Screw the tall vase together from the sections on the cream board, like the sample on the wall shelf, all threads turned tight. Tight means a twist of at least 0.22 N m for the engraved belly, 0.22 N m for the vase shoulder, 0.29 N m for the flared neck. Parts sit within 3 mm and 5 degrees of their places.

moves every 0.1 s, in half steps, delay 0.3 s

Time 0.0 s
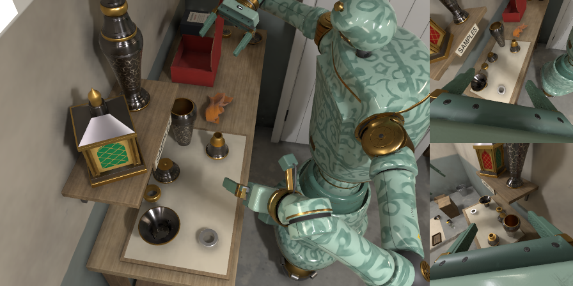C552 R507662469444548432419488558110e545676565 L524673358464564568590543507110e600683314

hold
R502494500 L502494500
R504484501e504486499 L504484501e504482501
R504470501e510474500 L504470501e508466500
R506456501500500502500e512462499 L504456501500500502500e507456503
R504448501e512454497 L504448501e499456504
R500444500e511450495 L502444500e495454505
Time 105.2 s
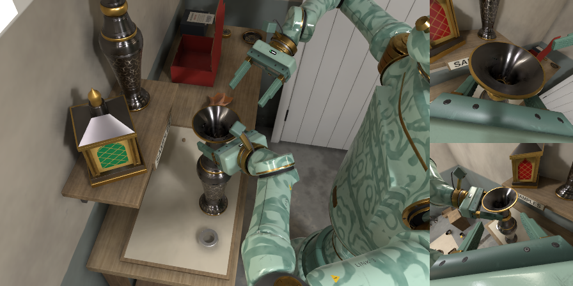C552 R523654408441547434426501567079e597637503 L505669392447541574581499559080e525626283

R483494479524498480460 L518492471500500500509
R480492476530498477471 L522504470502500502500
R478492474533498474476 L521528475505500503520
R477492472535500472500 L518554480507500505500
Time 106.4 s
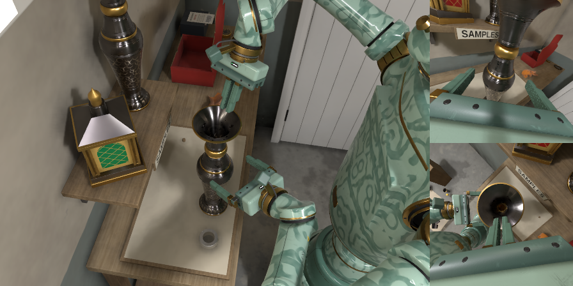C552 R510653395482596479424500564006e559608468 L515691380438527573576499565110e530656273

R494504493510498492500
hold
hold
hold
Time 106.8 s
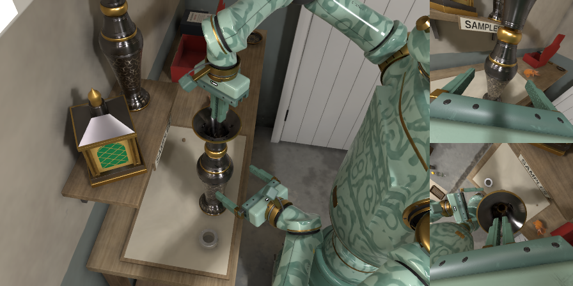C552 R506655391500600500422500563006e552604447 L517697378435523572574500567110e533663272

hold
hold
R500500500500492500500 L497500503
R500500500500482500500 L492502510
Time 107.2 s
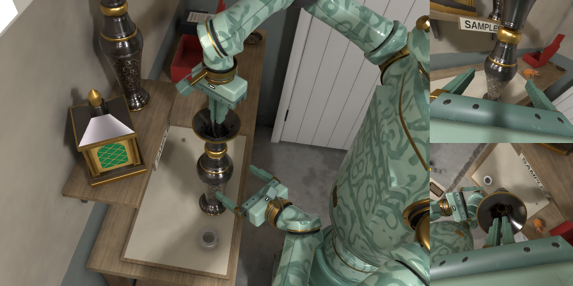C552 R506655391501600500422500563006e551604447 L517697378435524572574500567110e533663272

R500502500500466500500e491524504 L484504518
R500504500500450500500e483544508 L475506526
R500508500500438500500e477562507 L468510532
R500508500500432500500e479566505 L465510537
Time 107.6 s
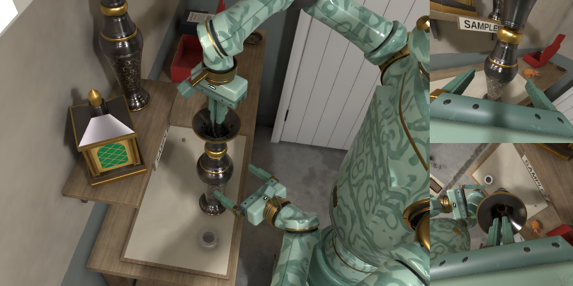C552 R506655390501600500415500552006e550606447 L515698380435524572574500567110e532663274

R500514500500438500500e482558500 L467512536
R500520500500450500500e485554497 L469510536
R500526500500468500500e490546500 L474508528
R502532500500482500500 L480508521
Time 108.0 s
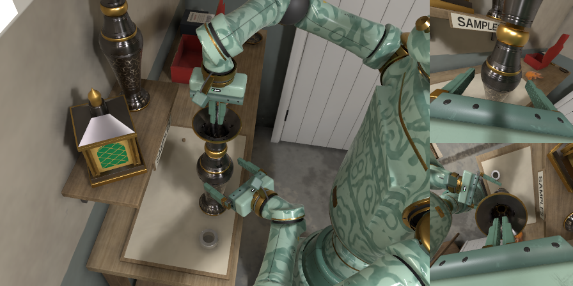C552 R506657390501600500400501508006e546619448 L508700388435524572574499567110e529663281

R502534500 L489504515
R504540499 L495504507
R502536500 L498500502
R500530500
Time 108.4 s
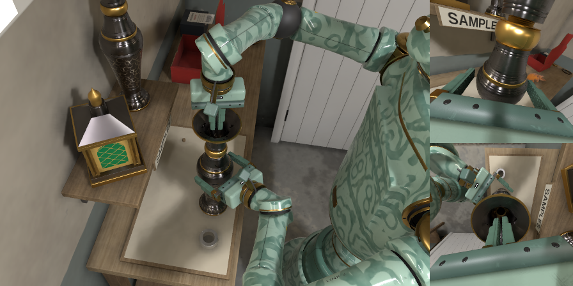C552 R506662390500600500400500491006e545626448 L503702393435524572574499567110e527663285

R500520500
R502514500 L502498500500500500481
hold
L500500500
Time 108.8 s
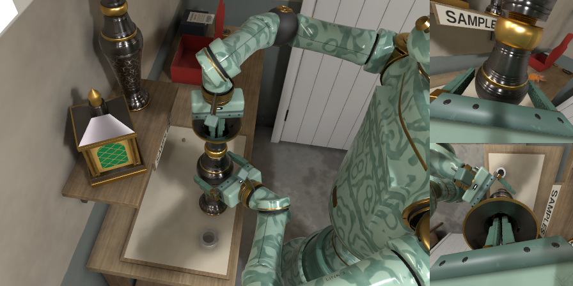C552 R506670390501600500400501491006e544632449 L503702393435524572574499567110e527664286

hold
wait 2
R500500500500500500517
hold
R502500500500502500500
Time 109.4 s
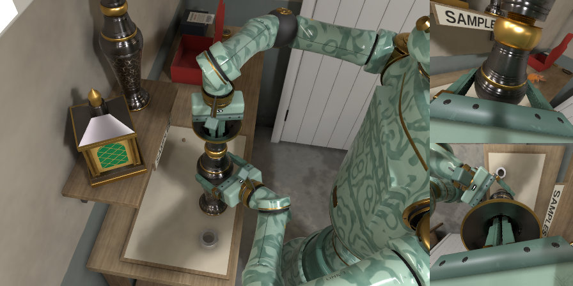C552 R506671390500600500400500491006e544633449 L503702393435524572574499567100e527664287

R502498500500504500500
R500498500500506500500
R500498500500512500500
R500498500500540500500
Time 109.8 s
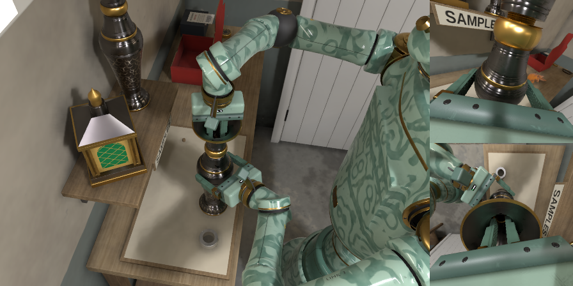C552 R506671390500600500400500493018e544633449 L503702393435524572574499567100e527664287

R500498500500572500500
R500498500502598500500
R500498500502610500500
R500498498500612500500
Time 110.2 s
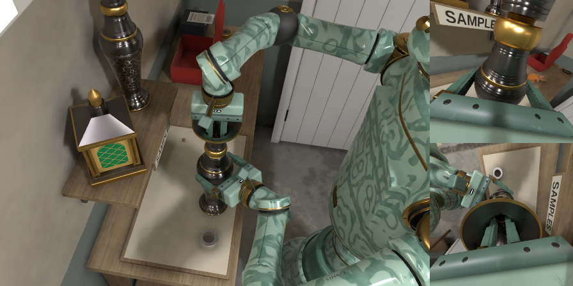C552 R506671390500600500401500513018e544632450 L503702393435524572574499567100e527664287

R500498500500612500500
R500498498500614500500
R500498498500614500500
R500498498500612500500
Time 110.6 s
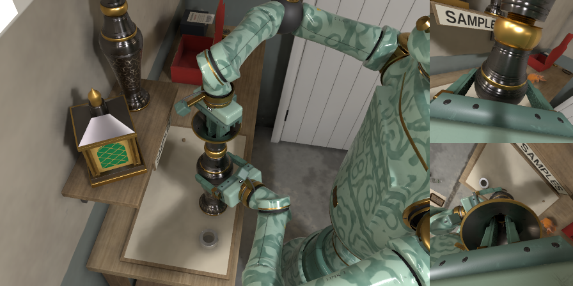C552 R506671390500600500439501580018e546624450 L503702393435524572574499567100e527663287

R500498500500614500500e514450491
R500496500500614500500
R500496498500614500500
R500496498500612500500
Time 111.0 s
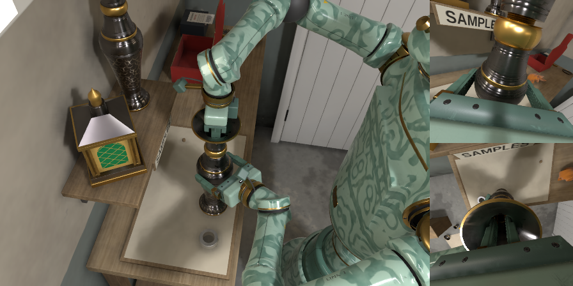C552 R506671390500600500529500596018e548613449 L503702393435524572574499567100e527664287

R500496498500614500500e516456478
R500496498500612500500e513468485
R500496500500614500500e506484492
R500496500500612500500e502498500
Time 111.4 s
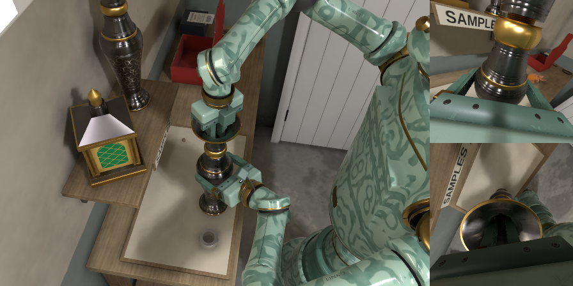C552 R506671390500600500585500552018e550606447 L503702393435524572574499567100e527664286

R502496500498614500500e502496500
R502496500498614500500e502496500
R502496498500614500500e500500500
R500496498500612500500e498504502
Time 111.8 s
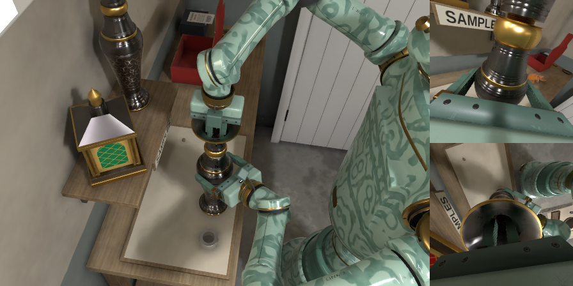C552 R506672391500600501596500472018e552602444 L503702393435524572574499567100e527664287

R500496500498614500500e500500502
R502496500498614500500e502498502
R502496500498614500500e500500502
R502496498498614500500e499502504
